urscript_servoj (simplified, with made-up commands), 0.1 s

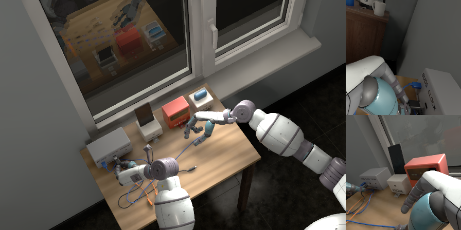R joints 70 22 -34 75 83 -53 11, 860 0 49, -22 77 -60, 95 31 5, 14, tips 22 34 153, 23 82 155, 9 54 92. L joints 61 13 -19 87 -28 -88 128, 912 316 43, 74 6 -67, 16 -98 9, 0, tips 21 -47 153, 25 -68 155, 9 -56 78. Torso joints 398. Base. Camera 81 417 1946, 43 -19 -88, -51 -86 -7
right: servoj([1.2248, 0.3912, -0.5945, 1.3026, 1.4548, -0.9254, 0.1956])
right: rq_move(225)
right: set_thumb([0.022, 0.034, 0.153])
right: set_index([0.023, 0.082, 0.155])
right: set_middle([0.009, 0.054, 0.092])
left: servoj([1.0615, 0.2287, -0.3265, 1.5131, -0.4860, -1.5434, 2.2269])
left: rq_move(255)
left: set_thumb([0.021, -0.047, 0.153])
left: set_index([0.025, -0.068, 0.155])
left: set_middle([0.009, -0.056, 0.078])
set_torso([0.398])
set_base([0.000, 0.000, 0.0000])

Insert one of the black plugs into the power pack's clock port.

right: set_middle([0.009, 0.055, 0.092])
left: servoj([1.0610, 0.2294, -0.3267, 1.5148, -0.4857, -1.5430, 2.2268])
left: set_thumb([0.022, -0.052, 0.152])
left: set_index([0.026, -0.063, 0.153])
